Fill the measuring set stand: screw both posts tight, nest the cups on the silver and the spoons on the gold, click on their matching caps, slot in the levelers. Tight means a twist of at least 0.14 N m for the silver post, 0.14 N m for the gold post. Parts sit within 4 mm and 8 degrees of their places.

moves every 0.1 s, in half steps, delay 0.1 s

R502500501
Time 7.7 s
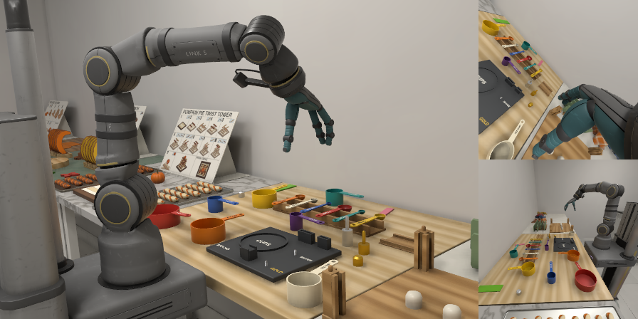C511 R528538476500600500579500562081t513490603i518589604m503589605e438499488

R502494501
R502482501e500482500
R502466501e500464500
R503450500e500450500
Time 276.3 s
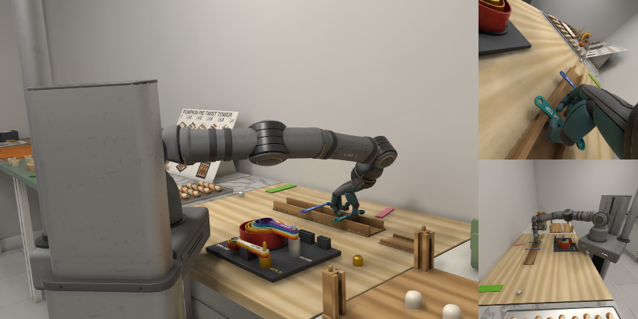C511 R562605565500600500438500579006t515525591i515550592m505536562e511543514

Rt500503500i501495500
Rt500503500i501495500
Rt500500499i500498499
Rt500502498i500496497m501500498
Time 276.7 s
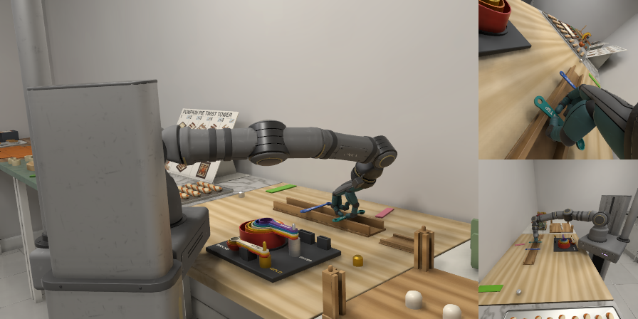C511 R562604565500600500438500579003t515526591i516547593m505536562e511543514

Rm501500497
Rt501506498i501495498
Ri501495498m500500497
Rm500500497
hold
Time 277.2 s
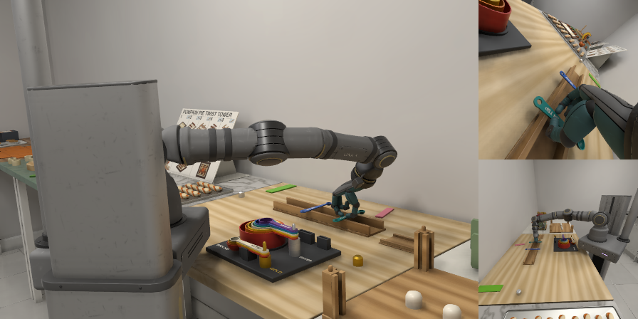C511 R562605565500600500438500579003t515526591i516547592m506536559e511543514

Rm500500497
R499498502
R499492502
R500484500m500500498
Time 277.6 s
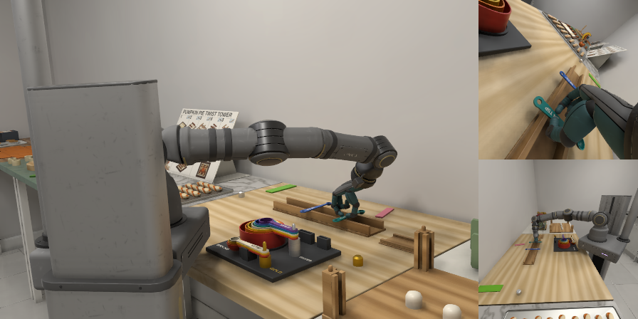C511 R562604565500600500438500579003t515526591i516547592m506536555e511543514

R500476500
R499470502
R499466502m500501499
R500472500
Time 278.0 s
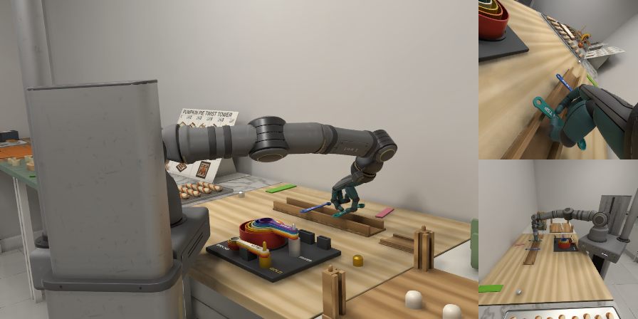C511 R562599565500600500438500579003t515526591i516547592m506536554e511540513

R500482500
hold
hold
hold
R492480494500496500500
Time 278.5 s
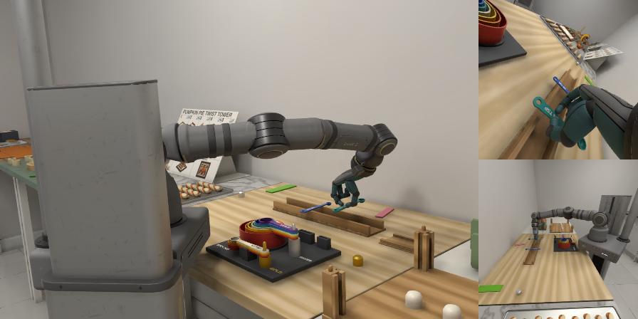C511 R562597564500600500438500579003t515526591i516547592m506537553e511539513

R483458487500492500500
R463446469500482500500
R444448452499470502500e488450427
R424458431499454502500
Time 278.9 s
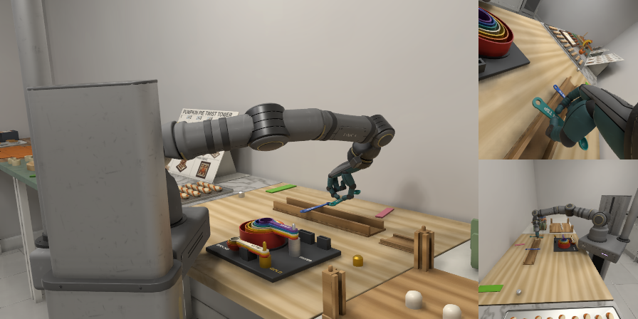C511 R557589559500600500431500572003t515526591i516547592m506537553e510531504

R413466420499440502500
R406478415498432503500
R405484417496428502500
R408492419496426502500
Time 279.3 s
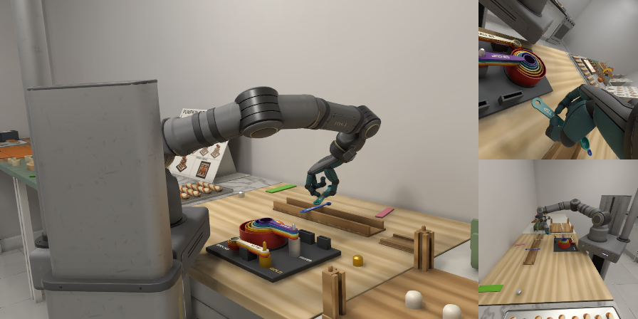C511 R541584544501600499408501539003t515526591i516547592m506537553e506522490

R410496420496424502500
R412498422495424504500e467470452
R410498420496426502500
R410498418496426502500
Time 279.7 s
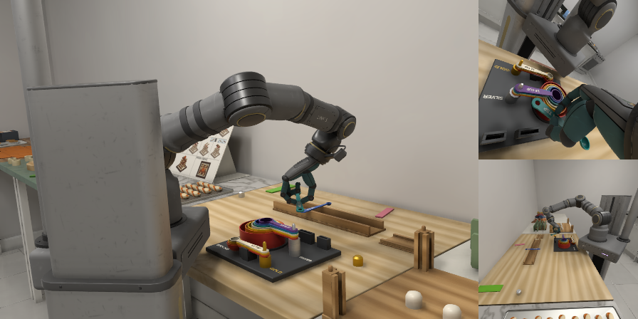C511 R524584529502600498400501493003t515526591i516547592m506537553e499515480

R406502415496426502500
R408506416496432502500
R413514423497442500500e439474451
R428524437497456500500
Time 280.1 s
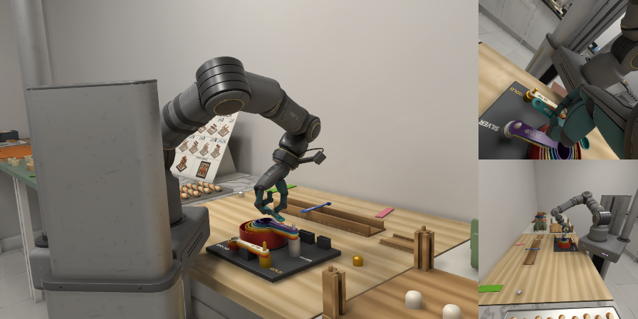C511 R508585514503600497412501452003t515526591i516547592m506537553e488508471

R444534452497468500500
R465538470499480502500
R481534485
R494522495500496500500
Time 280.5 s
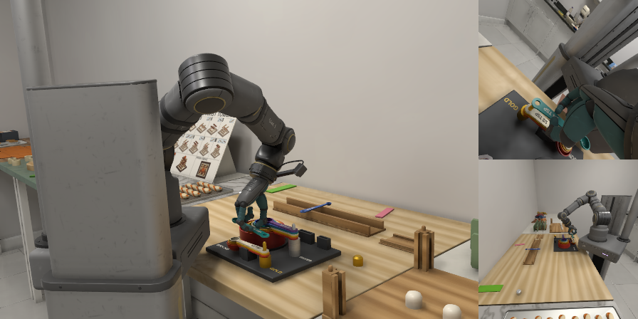C511 R500592507504600497421501439003t515526591i516547592m506537553e484508467

hold
hold
R500500503
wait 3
R500500503489500491500
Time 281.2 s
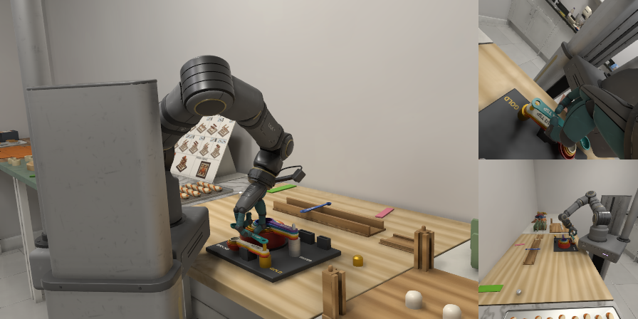C511 R500593506504600497421501439003t515526591i516547592m506537553e484509467

R499502504481500485500
R498504506483500487500
hold
R500502503497500498500
